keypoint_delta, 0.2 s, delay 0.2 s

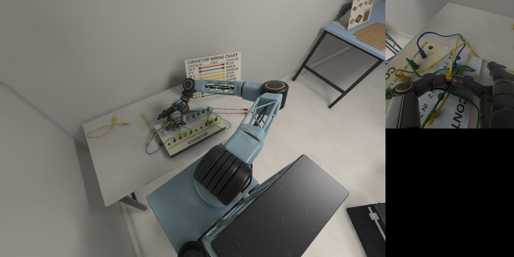R -134 895 594, -45 68 -58, -79 0 62, 7, tips 0 -18 157, 30 94 177, 0 13 160, -30 107 171. Base. Head -37 58. Camera 970, 0 85 53, 100 0 0

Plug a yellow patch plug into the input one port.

R499506499495500506506500497t500507497i500500500m500489494r500500499 B500500500
